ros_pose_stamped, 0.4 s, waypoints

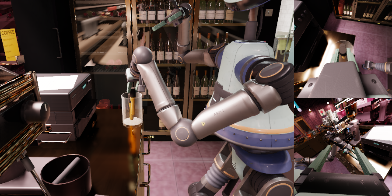R 337 -179 1330, 54 80 -25, 68 -60 -42, 80. L 467 -89 1068, 20 -66 -73, -96 -29 0, 24. Camera 419 807 1361, -1 -94 -35, -100 2 -1
right_pose: {position: {x: 0.3368, y: -0.1794, z: 1.3302}, orientation: {x: -0.765, y: -0.204, z: -0.462, w: 0.401}}
right_gripper: {position: 0.0800}
left_pose: {position: {x: 0.4673, y: -0.0892, z: 1.0675}, orientation: {x: 0.747, y: -0.554, z: 0.294, w: 0.220}}
left_gripper: {position: 0.0238}

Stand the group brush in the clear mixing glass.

right_pose: {position: {x: 0.3366, y: -0.1794, z: 1.3302}, orientation: {x: -0.765, y: -0.204, z: -0.462, w: 0.401}}
left_pose: {position: {x: 0.4672, y: -0.0906, z: 1.0357}, orientation: {x: 0.747, y: -0.554, z: 0.294, w: 0.220}}
left_gripper: {position: 0.0015}
